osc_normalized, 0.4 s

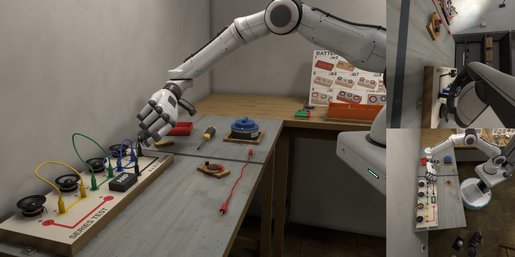R 766 -182 867, 71 27 -65, -28 96 10, 4, tips 23 48 154, 25 84 155, 9 63 90, -14 61 80, -31 59 73. Base. Camera 641 865 1232, -4 -96 -29, -100 4 -2

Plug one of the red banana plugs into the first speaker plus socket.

[-0.118, -0.012, 0.276, 0.177, 0.156, -0.335, 0.84, 0.000, 0.000, 0.000, 0.000, 0.000, 0.000, 0.000, -0.005, 0.062, 0.001, -0.011, 0.042, -0.005, -0.005, 0.025, 0.000, 0.000, 0.000]
